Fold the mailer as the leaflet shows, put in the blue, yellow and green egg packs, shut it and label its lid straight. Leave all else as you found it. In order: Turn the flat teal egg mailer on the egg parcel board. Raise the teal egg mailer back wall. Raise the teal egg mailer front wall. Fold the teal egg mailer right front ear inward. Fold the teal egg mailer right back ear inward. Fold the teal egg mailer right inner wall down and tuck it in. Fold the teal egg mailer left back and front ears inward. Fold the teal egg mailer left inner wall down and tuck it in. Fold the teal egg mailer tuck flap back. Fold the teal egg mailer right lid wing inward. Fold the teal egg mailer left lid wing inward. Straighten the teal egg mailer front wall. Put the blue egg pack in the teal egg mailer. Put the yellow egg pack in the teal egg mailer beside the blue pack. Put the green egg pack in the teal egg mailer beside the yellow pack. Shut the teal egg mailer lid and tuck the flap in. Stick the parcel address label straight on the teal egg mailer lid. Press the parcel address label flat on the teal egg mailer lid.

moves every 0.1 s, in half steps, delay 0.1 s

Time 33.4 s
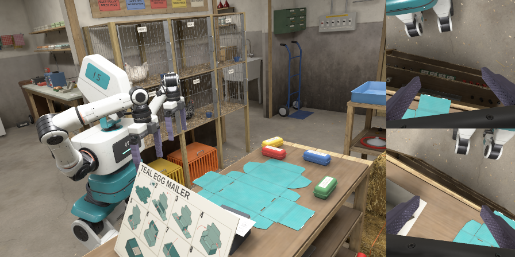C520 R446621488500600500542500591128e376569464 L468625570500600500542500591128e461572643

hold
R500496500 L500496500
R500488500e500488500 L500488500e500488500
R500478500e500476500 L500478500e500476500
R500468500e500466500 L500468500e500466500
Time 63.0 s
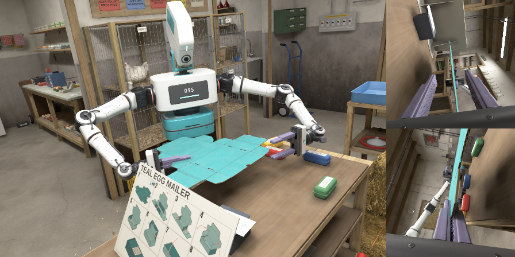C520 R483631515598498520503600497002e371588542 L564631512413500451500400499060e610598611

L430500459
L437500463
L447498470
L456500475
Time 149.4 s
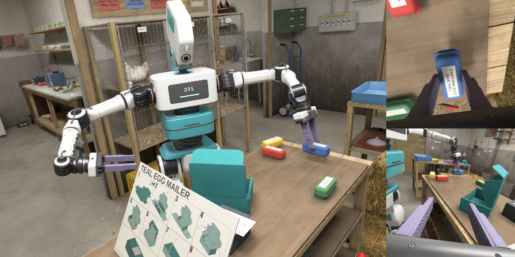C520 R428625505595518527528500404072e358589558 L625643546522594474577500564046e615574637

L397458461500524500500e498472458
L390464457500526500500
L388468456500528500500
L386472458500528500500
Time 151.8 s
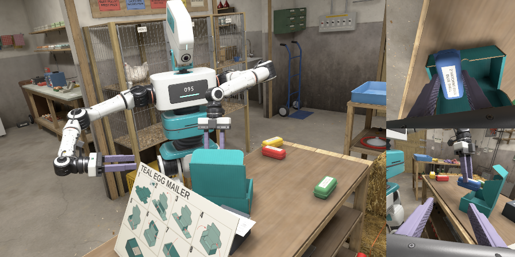C520 R428625505595518527528500404072e358589558 L508633506491594467596500472046e576558569

L492502481
L482506460
L472512439
L467518430
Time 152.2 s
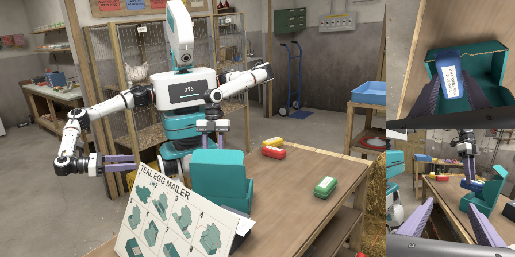C520 R428625505595518527528500404072e358589558 L504634497491594468596500472046e570561565

L470538443
L478556462
L486564482
L490562495
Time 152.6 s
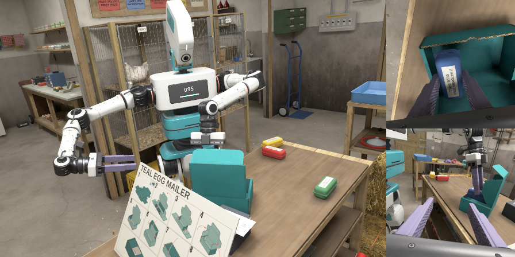C520 R428625505595518527528500404072e358589558 L499646489491594468596500472046e560569560

L494552499
L498544502
L498536500
L500528500
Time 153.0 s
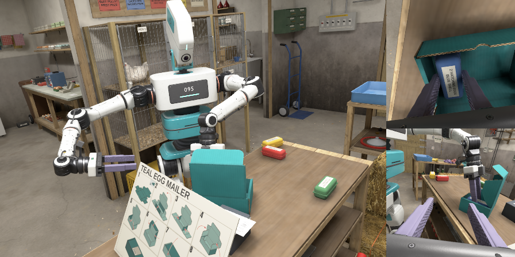C520 R428625505595518527528500404072e358589558 L498655489491594468596500472046e559573559

L500514500
R500500500
hold
hold
L500500500500500500505
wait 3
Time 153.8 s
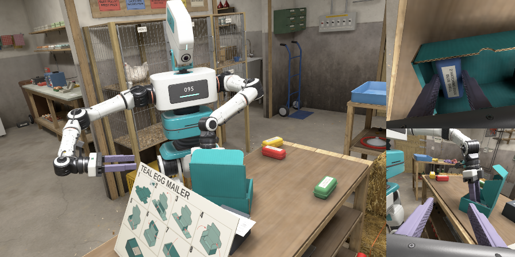C520 R428625505595518527528500404072e358589558 L498658489491594467596500472046e559575558

hold
hold
L500488502
L502468502
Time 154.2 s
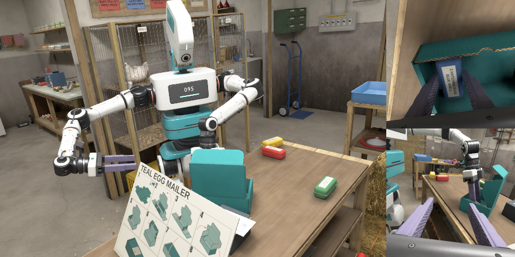C520 R428625505595518527528500404072e358589558 L498658489491594467596500472051e559575558

L503450508500500500509
L508438519
L517430534e534450520
L525430551e547444529
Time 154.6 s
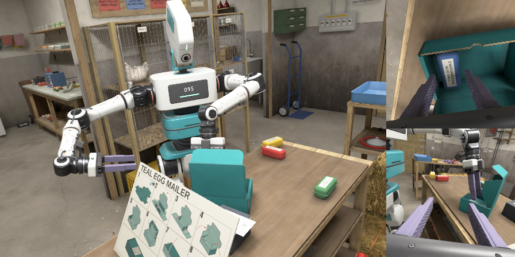C520 R428625505595517527528500404072e358589558 L500644493490594467596500472060e564566561

L538432562502500500511
L550432565
L558432566
L562432567
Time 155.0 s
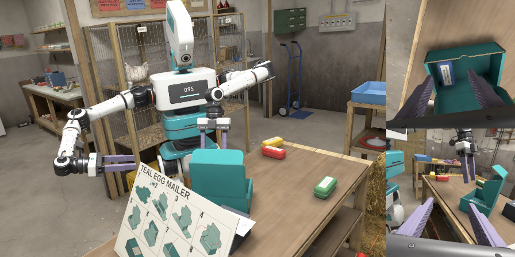C520 R428625505595517527528500404072e358589558 L509630505490594467596500472071e575558568

L566434567
L566434567
L566434567
L566432567e552478578
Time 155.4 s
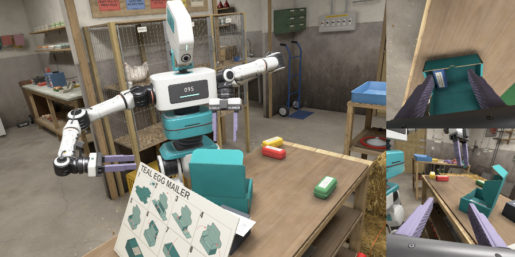C520 R428625505595517527528500404072e358589558 L523616519490594467596500472071e590552582

L564432567e548480581
L564434567
L564436563
L562438561
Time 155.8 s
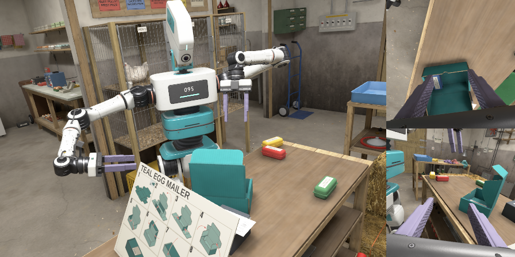C520 R428625505595517527528500404072e358589558 L539599535490594467596500472071e603549604

L551448551
L538460540
L526476525
L511490509
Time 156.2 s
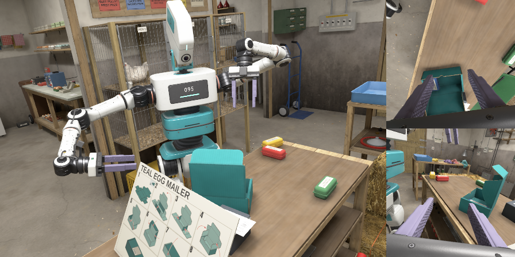C520 R428625505595518527528500404072e358589558 L547590545490594467596500472071e607550614

L502498500500500500500
hold
L500500500
B496500502
B484500509
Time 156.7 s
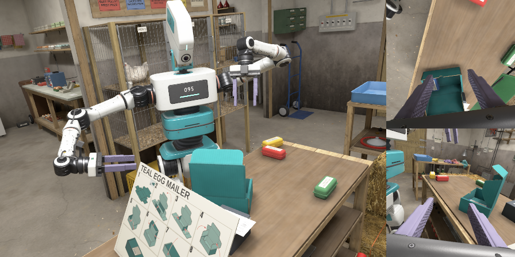C520 R428625505595518527528500404072e358589558 L548590545490594467596500472071e607550615

B468500517
B455499523
B449499526
R500500500 B451499525
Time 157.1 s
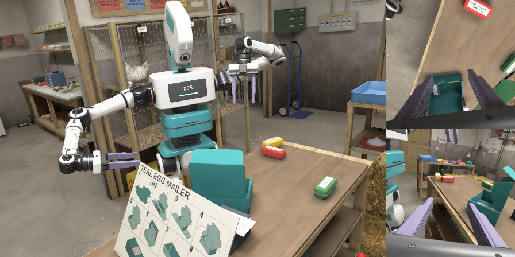C520 R430625517593518533533500406072e357589567 L548590563492594467597500477071e603550640

B461499520
R500502498 B477499512
hold
hold
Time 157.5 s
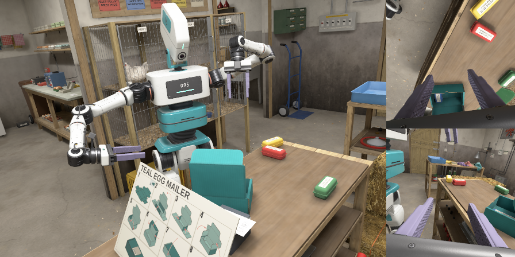C520 R431624529591518537538500407072e356589574 L546589582494594466598500482071e598550656

hold
hold
hold
hold
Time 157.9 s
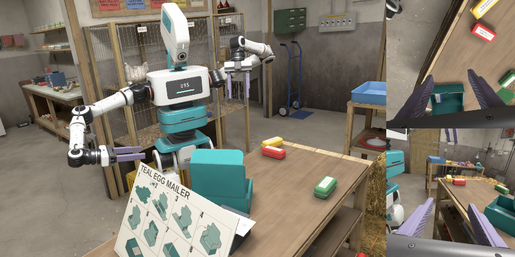C520 R431625528591518537538500407072e356589573 L546590580494594466598500482071e599550655

hold
L506508503502490502500
L514516505506480503500
L523526506510468503500
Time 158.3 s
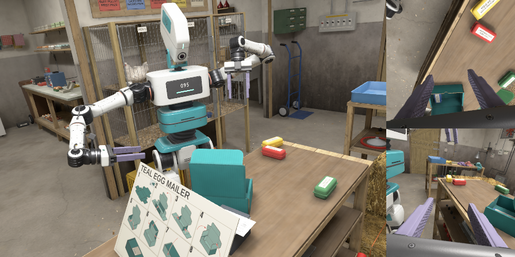C520 R431625528591518537538500407072e356589573 L547591580494594467599501487071e599550656

L529534507512456505500
L535542512511444507500
L541548514514436505500e502502504
L545552515514430503500
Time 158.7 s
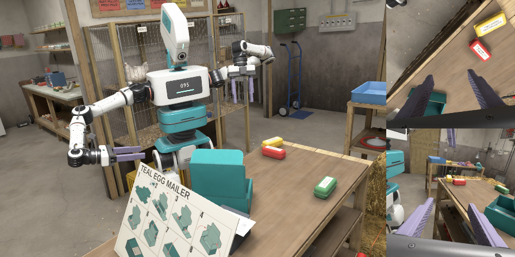C520 R431625528591518537538500407072e356589573 L553597582500596473598505518071e599552656

L547552515512426501500
L547554515512424501500
L547554515510424499500
L547552515507424495500e501506492
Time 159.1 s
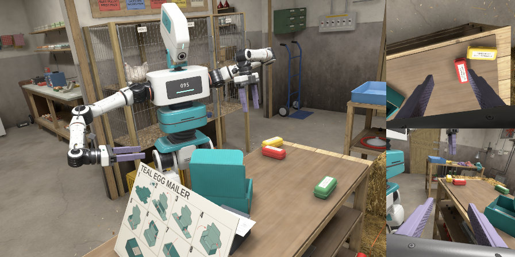C520 R431625528591518537538500407072e356589573 L563609585509599486574502567071e600553655

L547552515505424492500e499502492
L547550515503426490500
L547550515501426488500
L545548515499428486500
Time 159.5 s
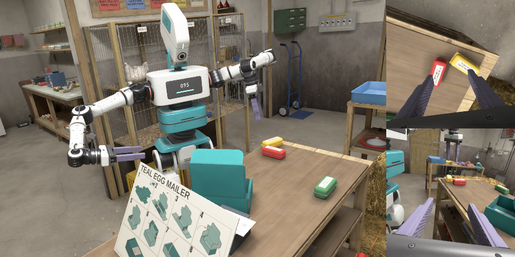C520 R431625528591518537538500407072e356589573 L575622589520598500518496598071e600556653

L543544514500432484500
L537538514499440486500
L531532511497450488500e497502488
L523524508497464490500
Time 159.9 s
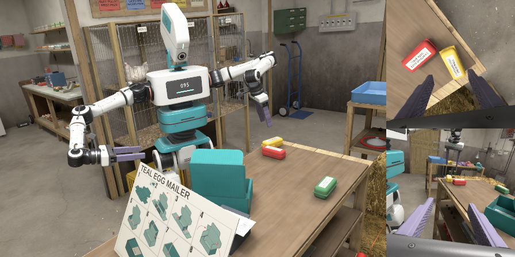C520 R431625528591518537538500407072e356589573 L583631592527596511474496596071e600558650

L516516504497476492500
L508508501498488496500
L502502500500496498500
hold
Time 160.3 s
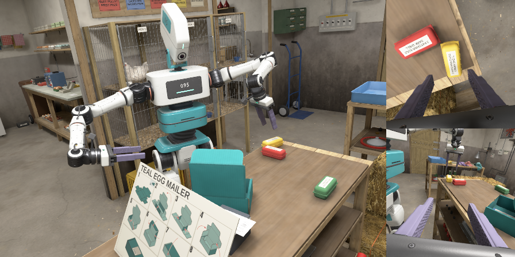C520 R431625528591518537538500407072e356589573 L587635593530594515455500589071e600558648

hold
L500520504500502500500
L499542506500504500500
L499562510500506500500
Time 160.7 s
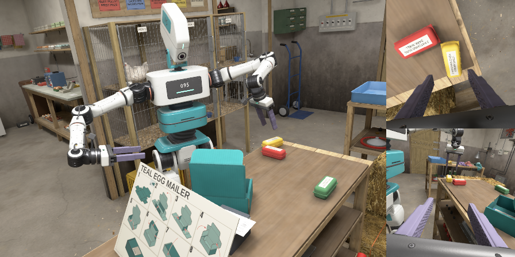C520 R431625528591518537538500407072e356589573 L587638593531594515455500589071e600560648

L499570510500508500500
L499568508
L499560506500504502500
L498550502
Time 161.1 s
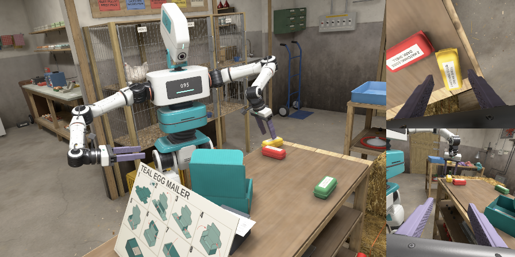C520 R431625528591518537538500407072e356589573 L587651595532594515459500591071e601564647

L500538500
L500520500
Le498494498
hold
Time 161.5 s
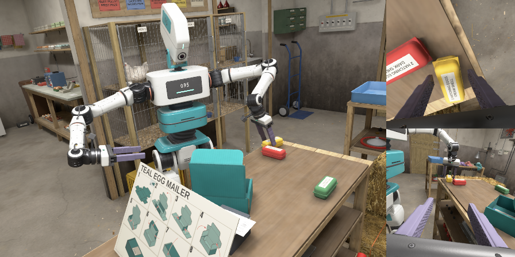C520 R431625528591518537538500407072e356589573 L586659596531594514460499592071e601567646

L500500500498500500497
L500500500
hold
hold
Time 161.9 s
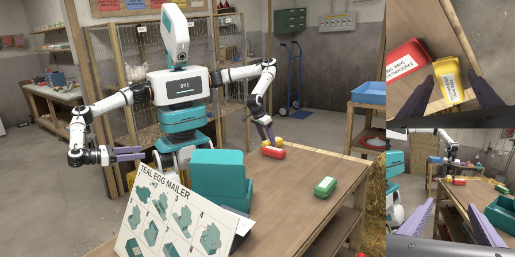C520 R431625528591518537538500407072e356589573 L586659596531594513460500592071e601567646

L500500500502500500497
hold
L500500500500500500497
hold
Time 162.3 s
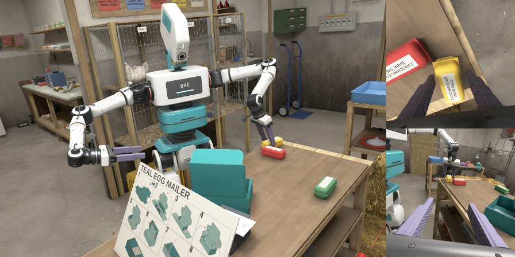C520 R431625528591518537538500407072e356589573 L586659596531594514460499592065e601567646

L500500500500500500497
hold
L500500500500500500497
hold
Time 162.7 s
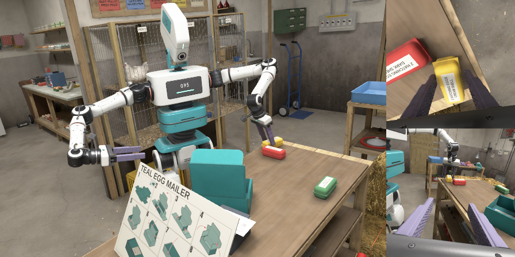C520 R431625528591518537538500407072e356589573 L586659595531594514460500592059e601567646

L500500500500500500497
hold
L500500500500500500497
hold
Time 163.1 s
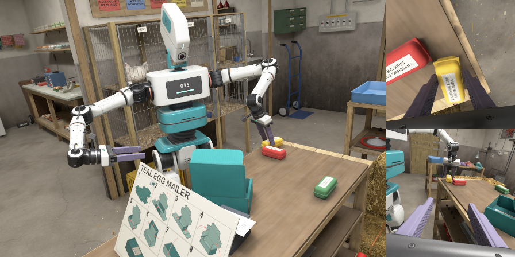C520 R431625528591518537538500407072e356589573 L586659595531594514460500592053e601567646

L500500500500500500497
hold
L500500500500500500497
hold
hold
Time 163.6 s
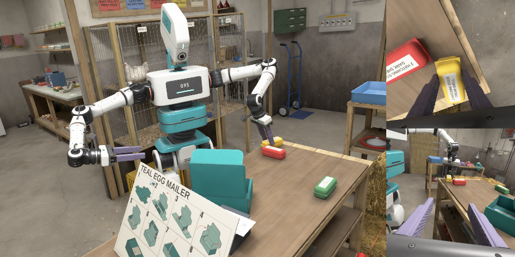C520 R431625528591518537538500407072e356589573 L586659595531594514460500592048e601567646

hold
L500476500
L500448500
L496426500500500500497
L490414501
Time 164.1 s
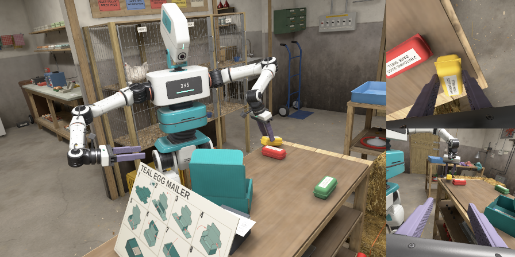C520 R431625528591518537538500407072e356589573 L586649595531594514460500592047e601563648

L470406501
L448402499e485452488
L428404499e477446473
L414414499e470446463
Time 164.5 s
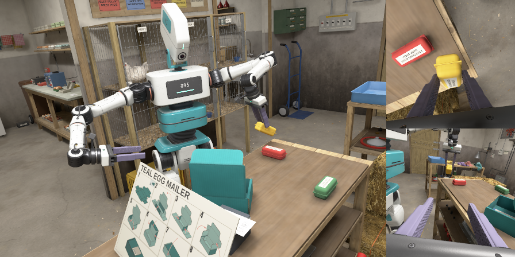C520 R431625528591518537538500407072e356589573 L576628596531594514460500592047e598554647

L403436500e465452450
L400462500e460458442
L414488499
L436506499
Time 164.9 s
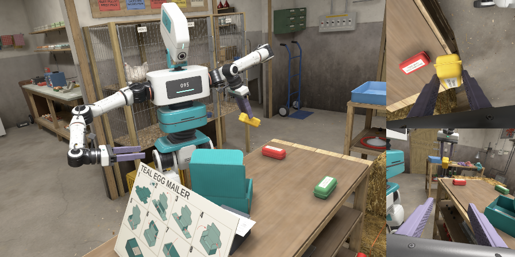C520 R431625528591518537538500407072e356589573 L557619596532594514460500592047e592546638

L466510501
hold
L500500500
hold
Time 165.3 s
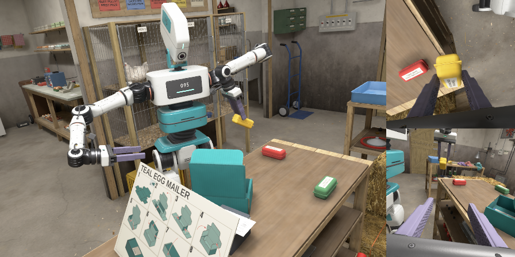C520 R431625528591518537538500407072e356589573 L551620596531594514460500592047e588544632

hold
L500500500
B502500497
B507500487
B514500473
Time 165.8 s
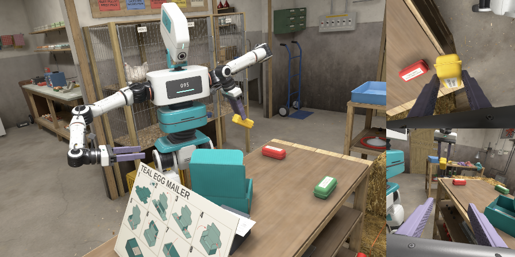C520 R431625528591518537537500407072e355589574 L551620595531594514461500592047e588545629

R498502498 L498500496 B521499459
B527499447
B531498438
R498500500 B534498432
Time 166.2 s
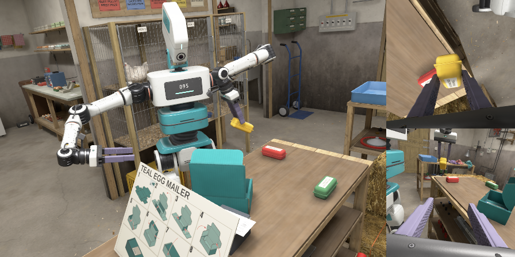C520 R419625525595518526526500404072e350589579 L546620578532594510471500596047e587545610

B536498429
B536498428
B535497431
B532497436
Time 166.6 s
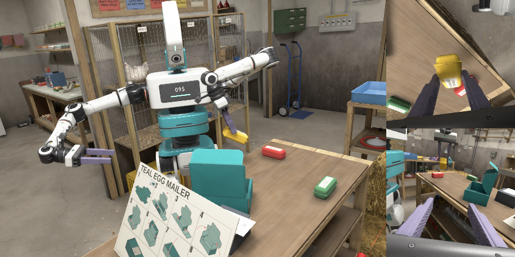C520 R396625523598518505505500400072e340589591 L532620548534594503492499600047e579545570

B528498444
B522499455
L502498502498500500500 B516500468
B509500481
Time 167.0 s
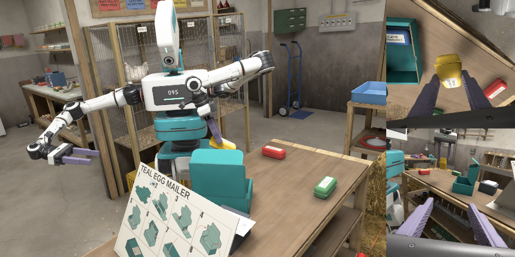C520 R377625526598518487486500401072e334589603 L514620525534594497511499599047e564545536

R502500500
L502500502
R502500500
hold
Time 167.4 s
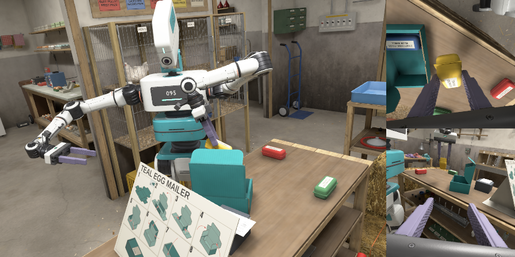C520 R375625527597518485485500401072e334589604 L512620523534594495513500599047e563545535

hold
hold
L500498500
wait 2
L501498486500510500500
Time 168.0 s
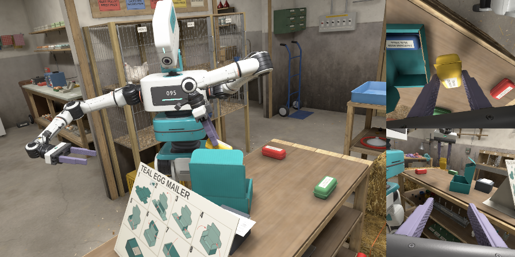C520 R375625526597518485485500401072e334589604 L512620523534594495513500599047e563545535

L503498468500522500500
L505498450500536500500
L505498436500546500500
L507498428498558500500
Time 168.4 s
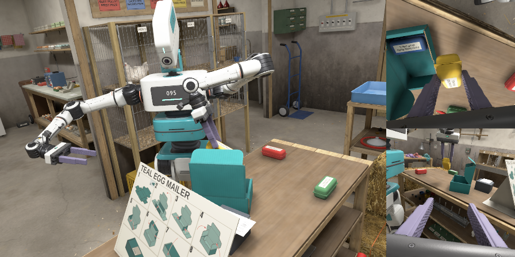C520 R375625526597518485485500401072e334589604 L513620514532594489533500594047e564546535

L509502429498570500500e531516511
L508508439500576500500e538518518
L509512453500578500500e546524523
L511518471498578500500e553532530
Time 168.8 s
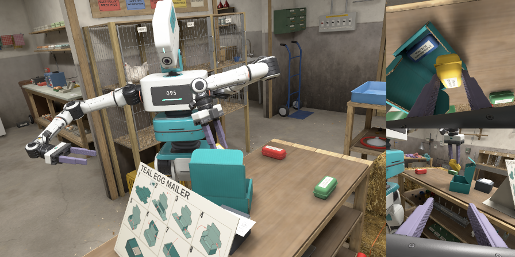C520 R375625526597518485485500401072e334589604 L515621499520594473581500559047e574552538

L511522489498578500500e560534538
L513528507500576498500e562538545
L512532521500572498500e561540550
L511532531498564500500e555540554
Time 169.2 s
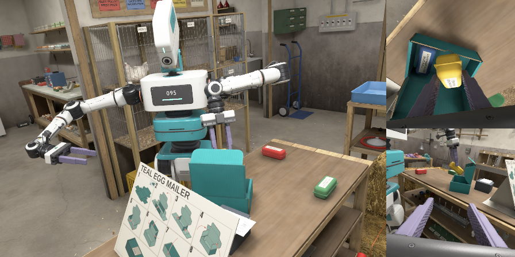C520 R375625526597518485485500401072e334589604 L517627499504594466599500512047e584558545

L510528537500552500500
L509520531500540498500
L506514523500528498500
L503508512
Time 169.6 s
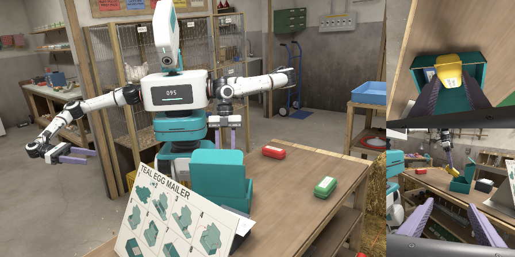C520 R375625527597518485485500401072e334589604 L519632505492594466597500476047e594566555

L502502504500504500500
hold
hold
L494504479
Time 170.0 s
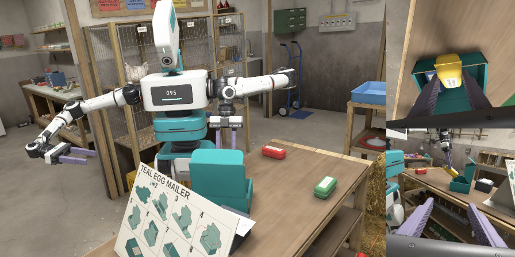C520 R375625526597518485485500401072e334589604 L520633507490594467596500472047e596567558

L489510455
L482516436
L479518428
L481526432e464492456
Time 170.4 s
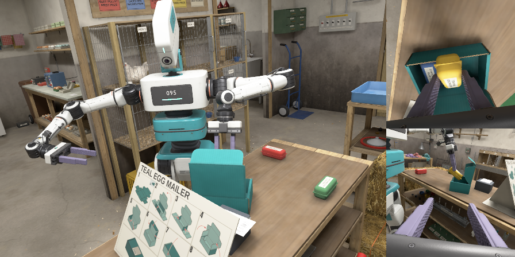C520 R375625526597518485485500401072e334589604 L516636494491594467596500472047e590566549

L484536442
L488542461
L494546481
L496540496
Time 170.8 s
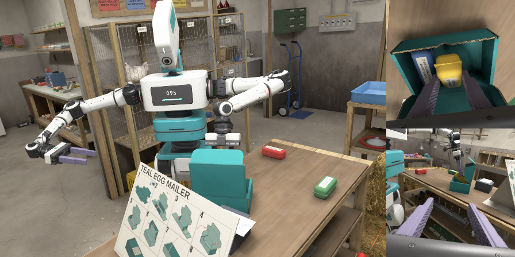C520 R375625526597518485485500401072e334589604 L513646485491594467596500472047e584567542

L498532504
L501524512
L504524521
L504530519502500500500
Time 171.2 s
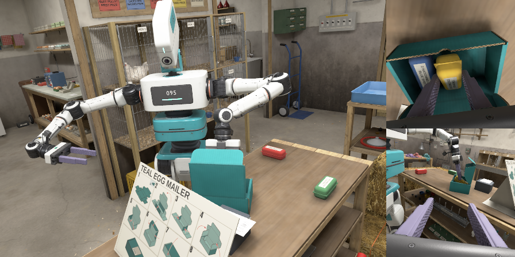C520 R375625527597518485485500401072e334589604 L513650486490594466596500472047e584569542

L501532512
L499528506
L498524504
L498514502
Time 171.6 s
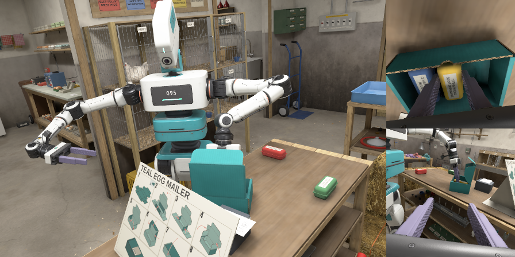C520 R375625526597518485485500401072e334589604 L513656489490594467596500472047e585571542

L500506500
hold
hold
L500502500502500500505
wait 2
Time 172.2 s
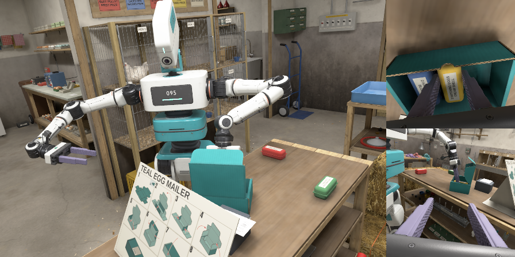C520 R375625527597518485485500401072e334589604 L513658489490594467596500472047e585572542

hold
L500488500
L502466502
L503446510500500500508e511476515
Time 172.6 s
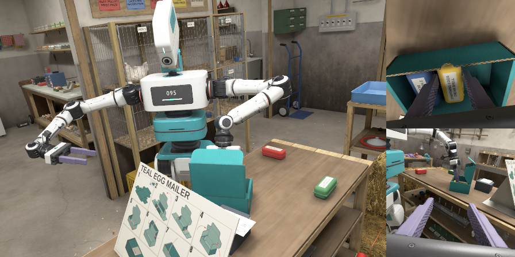C520 R375625526597518485485500401072e334589604 L513657489490594467596500472052e585572542

L506434523e518472524
L516430536500496500512
L530432545504488502500
L548450537510472505500
